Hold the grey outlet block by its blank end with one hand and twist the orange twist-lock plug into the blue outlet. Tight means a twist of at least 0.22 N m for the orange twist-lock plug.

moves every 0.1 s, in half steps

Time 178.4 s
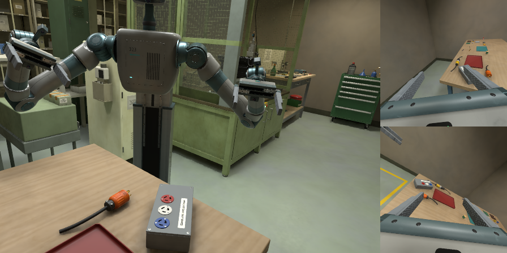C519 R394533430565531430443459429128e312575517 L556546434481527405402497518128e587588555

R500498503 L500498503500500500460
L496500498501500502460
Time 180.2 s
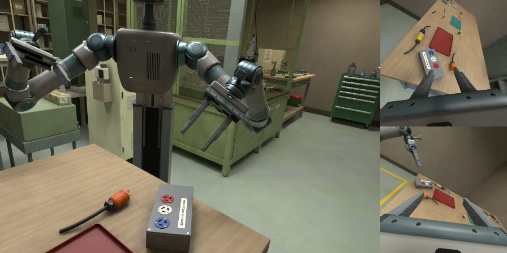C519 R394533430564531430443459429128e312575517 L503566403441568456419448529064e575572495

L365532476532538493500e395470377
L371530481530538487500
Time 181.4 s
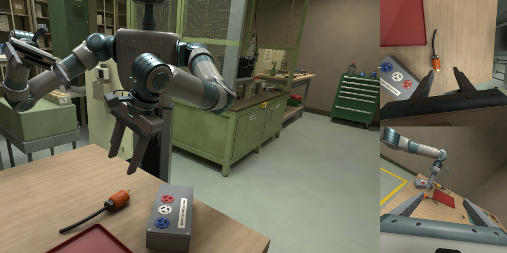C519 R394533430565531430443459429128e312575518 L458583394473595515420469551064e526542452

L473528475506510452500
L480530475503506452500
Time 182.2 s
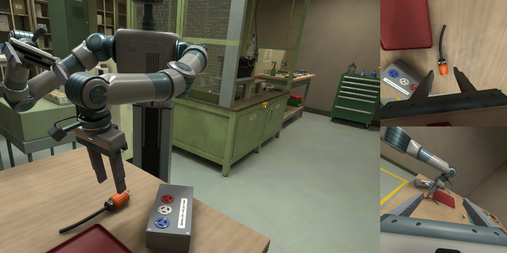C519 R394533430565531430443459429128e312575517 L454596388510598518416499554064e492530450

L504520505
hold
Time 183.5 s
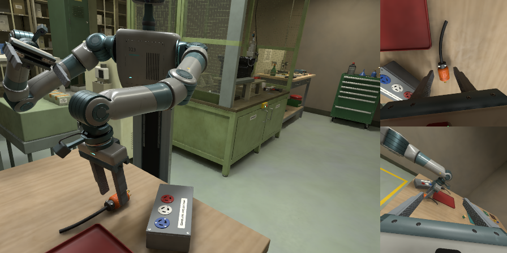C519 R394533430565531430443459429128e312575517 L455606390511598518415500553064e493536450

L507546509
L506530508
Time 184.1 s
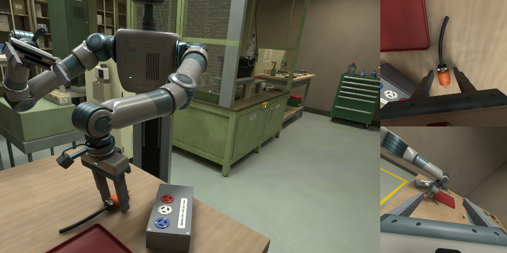C519 R394533430565531430443459429128e312575517 L456612390511598518415500553062e493539451

L501498504500500500460
L501498504500500500460
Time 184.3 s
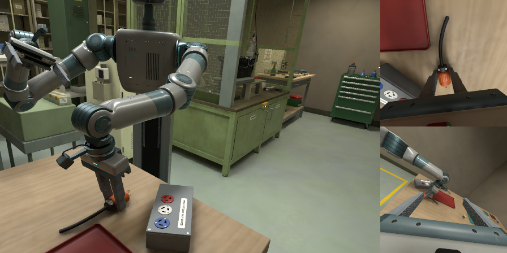C519 R394533430565531430443459429128e312575517 L456612390511598518415500553037e493539451

L501498504498500501490
L501496504498500501490
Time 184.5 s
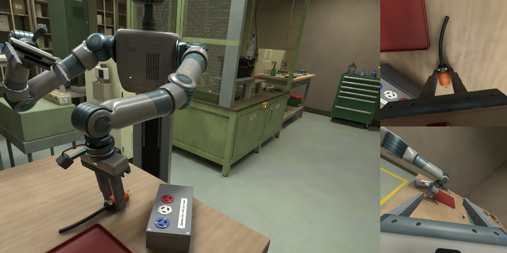C519 R394533430565531430443459429128e312575517 L456612390511598518415500553037e493540451

L504496505498500501490
hold
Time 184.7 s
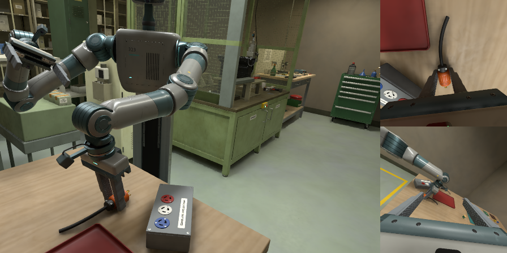C519 R394533430565531430443459429128e312575517 L456612390511598517415500553037e494540451

L502498503500500500500
hold
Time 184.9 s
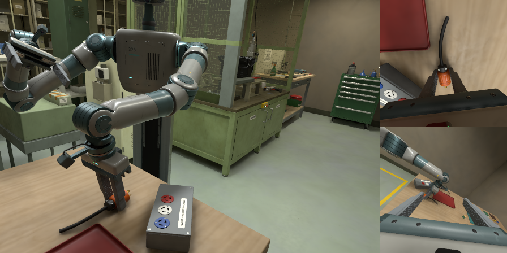C519 R394533430565531430443459429128e312575517 L456612390511598518415500553037e494540451

hold
hold
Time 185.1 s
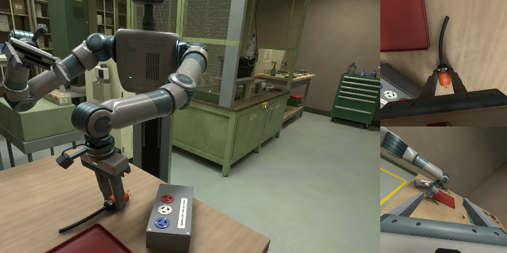C519 R394533430565531430443459429128e312575517 L456612390511598518415500553037e493540451

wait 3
L504496505
L505496506
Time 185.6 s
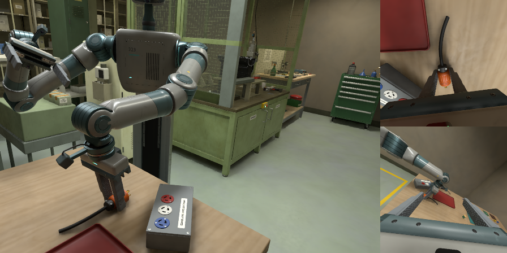C519 R394533430565531430443459429128e312575517 L456612390511598518415500553037e493540451

L506496508
hold
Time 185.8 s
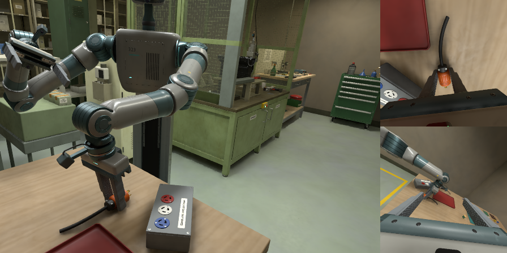C519 R394533430565531430443459429128e312575517 L456612390511598517415500553037e494540451

hold
hold
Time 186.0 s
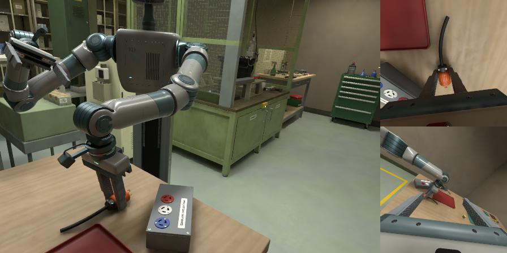C519 R394533430565531430443459429128e312575517 L456612391511598518415500553037e495540451

hold
R509502498503500498500 L502484503
R519508493511502494500 L502468503
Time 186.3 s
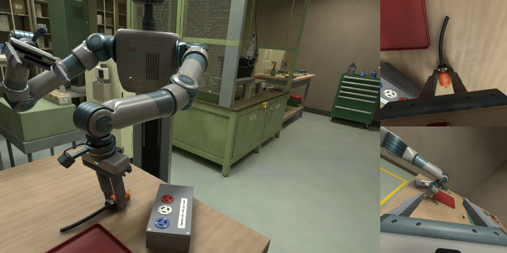C519 R394533430565531431443459429128e312575517 L456611391511598518415500553037e495540451

R539518482521504488500 L502438503
R559528475531506484500 L502416503501500502500
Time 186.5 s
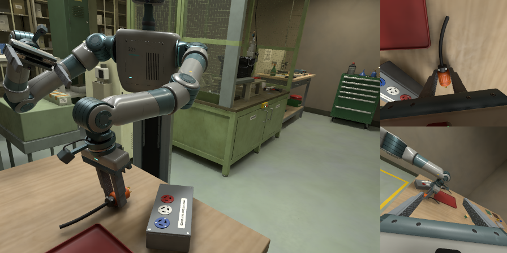C519 R396534429565533431442464427128e314576515 L456608391511598517415500553037e496538450

R577536468538506481500 L502408503503502508500
R587540466543508480500 L502414503504506515500
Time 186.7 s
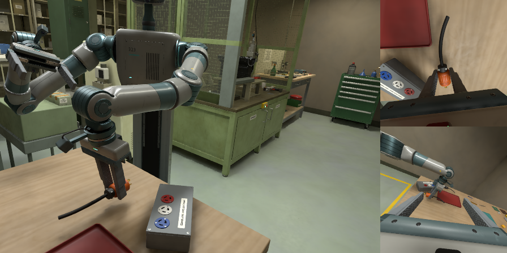C519 R401537426566536434439474425128e318577510 L456601391510598518415499553037e498535450

R596544464547508479500 L502432503505512526500
R603546466549508482500 L501450502505518536500
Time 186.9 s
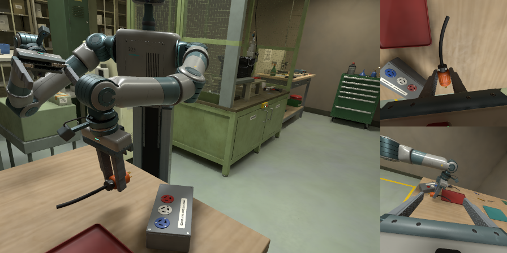C519 R408540423567540437436487424128e324578504 L456595391505598519417494555037e500533449

R610548468549510485500 L504464499505520542500
R615552472550510489500 L503472498504522545500
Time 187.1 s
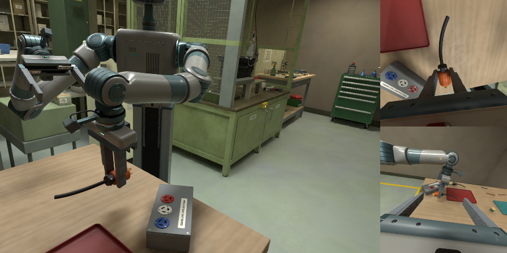C519 R414543420568543440435498424128e331578498 L456592390498598520420487558037e505533449

R622554474549512492500 L504476495501522547500
R626556476550514496500e619494425 L504476495499520548500
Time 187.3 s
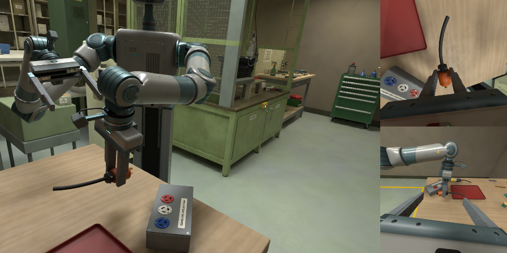C519 R425549417567550446432513428128e339578492 L456590390485596522427474564037e509533449

R631558480548516501500e628490427 L507478492495518549500
R633560483548518506500e631484431 L510478490494516550500
